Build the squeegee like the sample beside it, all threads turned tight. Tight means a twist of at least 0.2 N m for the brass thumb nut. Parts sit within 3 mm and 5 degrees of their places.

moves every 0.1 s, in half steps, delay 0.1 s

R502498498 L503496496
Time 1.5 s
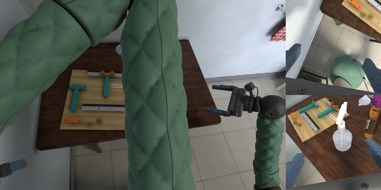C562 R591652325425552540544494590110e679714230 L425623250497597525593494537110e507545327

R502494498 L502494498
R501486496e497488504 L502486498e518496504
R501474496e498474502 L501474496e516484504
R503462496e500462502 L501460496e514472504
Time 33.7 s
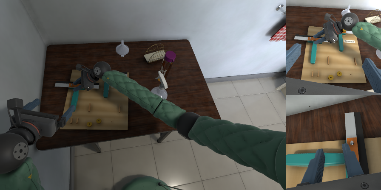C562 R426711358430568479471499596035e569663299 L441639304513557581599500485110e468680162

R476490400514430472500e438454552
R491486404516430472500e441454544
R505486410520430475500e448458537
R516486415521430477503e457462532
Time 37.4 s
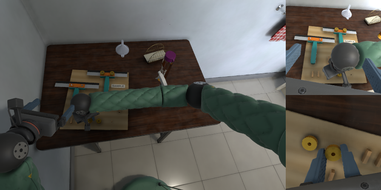C562 R456719322500600500415500448026e581645327 L440642306512557581599499485104e469680162

R517476605500482500500e507464537 L492574543500496502500e522504515
R506474604500482500500e494464531 L489584549500496500490
R495472604500480500500e481462532 L487588549500494500500
R482470600500478500500e465460531 L485586546500494500490
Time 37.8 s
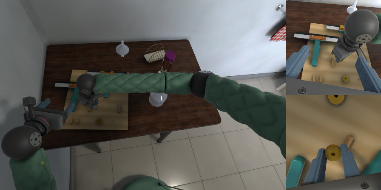C562 R457714345500600500423500436026e582637335 L438660316510557582599500489083e474681164

R468470597502478500500e448460527 L485588546500494500500
R453470588502478500500e431460519 L485586546500494500490
R438474580500478500500e412460510 L487588547500494502500
R424480566500476500500e393464499 L487588547500494502497
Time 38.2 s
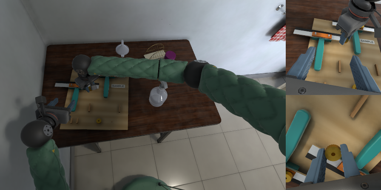C562 R448709365500600499434500425026e569629339 L434679327506557582600500493063e478681169

R410488554502476500500 L485588548500494500500
R404500533502476500500 L485584546500494500500
R403510515502478500500 L485584546
R415514500502482502500 L488586545500496500500
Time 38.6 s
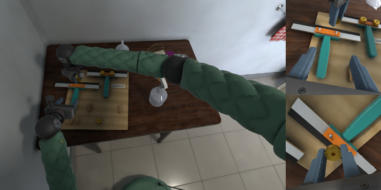C562 R428710374501600499449500414026e544622335 L431699338503557582600500496060e478681176

R438512495502488502500 L487586547500494500500
R468506496502494500500 L493582537e501496553
R490500497 L497572524500496502500e498496540
L501554508e493496523
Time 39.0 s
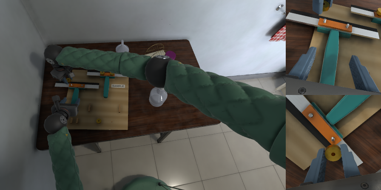C562 R418712373501600500454500411026e533619331 L429717346501557582600500499060e478681184

L502538500e490496517
L500522498
hold
hold
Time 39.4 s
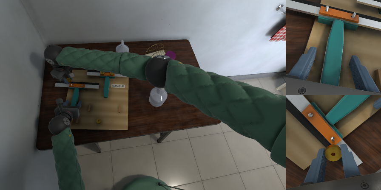C562 R419712373500600500454500411026e533619330 L429723346500557582600500500060e478681184

R502496498 L502496498500500500460
L502496498500500500460
L502498498500500500460
L502496500500500500460
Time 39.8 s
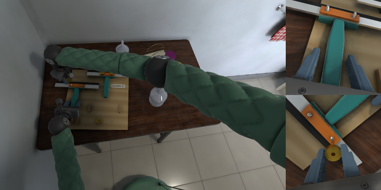C562 R418712373500600500454500411026e533619330 L428723346500557582600500500028e478681184

L502496500500500500472
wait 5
R504494499 L504496501
hold
hold
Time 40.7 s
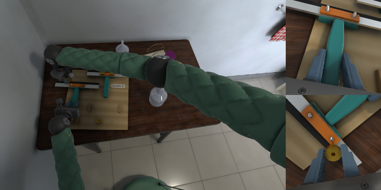C562 R419712373500600500454500411026e533619331 L429723347500557582600500500028e478681185

hold
R511504493500498502500
R517514492
R517518494
R509512495
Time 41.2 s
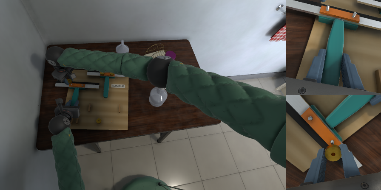C562 R421714372500600500455500411026e535621331 L429723347500557582600500500028e478681185

R505506497
hold
hold
hold
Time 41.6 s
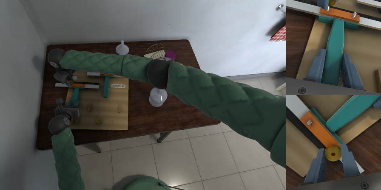C562 R421716372500600500455500411026e535621330 L429723347500557582600500500028e478681185

R504502499
R504508499
R502512498
R502508498500508500500
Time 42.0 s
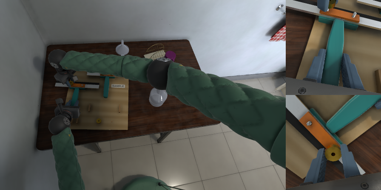C562 R421718372500600500455500411026e534622329 L429723347500557582600500500028e478681185

R502502498500548500500e473508476
R504500499500590500500
R504500499500612500500
R504500499500616500500
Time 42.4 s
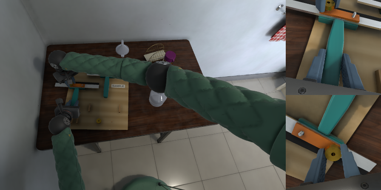C562 R421719372500600500415500447026e534624327 L429723347500557582600500500028e478681185

R504498499500618500500e476510472
R502498498500616500500
R502498498500618500500
R502498498500616500500
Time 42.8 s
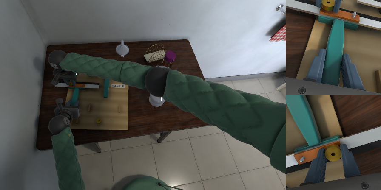C562 R421719372500600500404500529026e534627324 L429723347500557582600500500028e478681185

R502498498500618500500e475510474
R502498498500618500500
R502498498500616502500
R502498498500618502500
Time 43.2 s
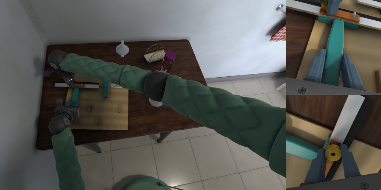C562 R421719372500600500460500592026e533631321 L428723347500557582600500500028e478681185

R502498498500616500500e470504471
R502498498500618500500
R502498498500618500500
R502498498500618500500
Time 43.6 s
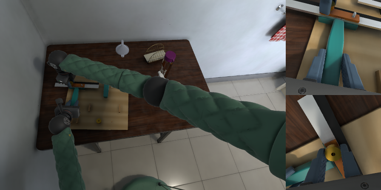C562 R421719372500600500543500590026e532634317 L428723347500557582600500500028e478681185

R502498500500616500500e469500473
R502498500500616500500 L504496499
R502498498502616500500
R504498501502616500500
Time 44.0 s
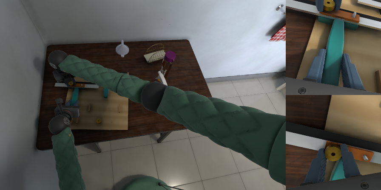C562 R421719372500600500596500526026e531637312 L428723347500557582600500500028e478681185

R504498501500616500500e467494475
R504498501500616500500
R502498498500610500500
R502498498500574500500
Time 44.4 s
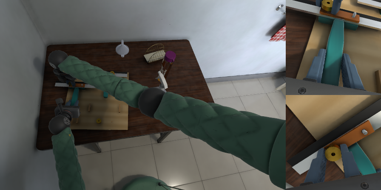C562 R421719372500600500585500447026e528639308 L429723347500557582600500500028e478681185

R502498498500530500500
hold
hold
R504498501500500500510
R504498501500500500508
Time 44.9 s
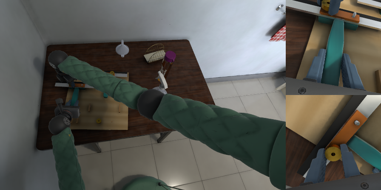C562 R421719372500600500577500436026e528639307 L429723347500557582600500500028e478681185

hold
hold
R502494498500494502500
R502494498502460502500e491478523
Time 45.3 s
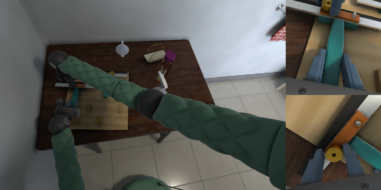C562 R421719372500600500578500437034e528639307 L429723347500557582600500500028e478681185

R504496499502418500500
R504496501500392500500
R504496501498388500500
R502494500500384500500
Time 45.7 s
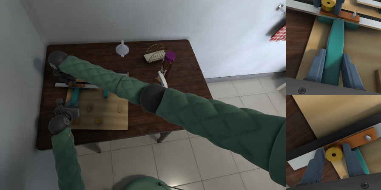C562 R421719372500600500600500503034e531636313 L429723347500557582600500500028e478681185

R504496499500386502500
R504494499500384502500e486478516
R504494499500384500500
R502496498500384500500
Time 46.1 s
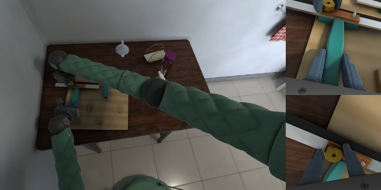C562 R421719372500600500563500577034e533634318 L429723347500557582600500500028e478681185

R504496501500386500500
R502496498498384500500e477474507
R502496498498382500500
R502494498500384502500
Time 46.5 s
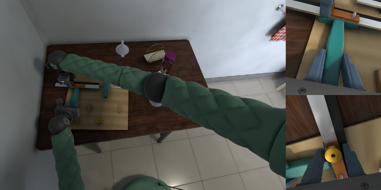C562 R421719372500600500484500599034e533630321 L429723347500557582600500500028e478681185

R504494501500384502500
R504496499500386500500e477480503
R502494498500386500500
R503496496500386500500
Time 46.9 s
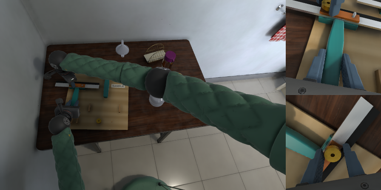C562 R421719372500600500415500553034e534627325 L429723347500557582600500500028e478681185

R504496501500384500500
R504496499500386500500
R502494500500386500500e474482496
R502496498498386500500
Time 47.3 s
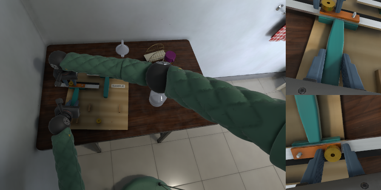C562 R421719372500600501405500470034e534623328 L429723347500557582600500500028e478681185

R503496496498386500500e473470504
R502494498500386500466e471444522
R504492503500418500500e469446518
R504492503500464500500e472474498
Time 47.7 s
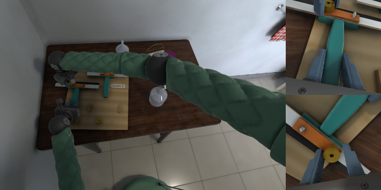C562 R421719372500600500452500412026e533615334 L429723347500557582600500500028e478681185

Re476496486
R503496496500502500500
R502496498500534500500
R502496498500576500500e479514475
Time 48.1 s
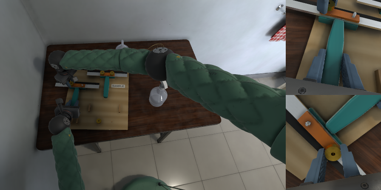C562 R421719372500600500447500416025e532614334 L429723347500557582600500500028e478681185

R502496498500602502500
R505496497500608502500
R505496497500612500500e480516473
R503496496500612500500
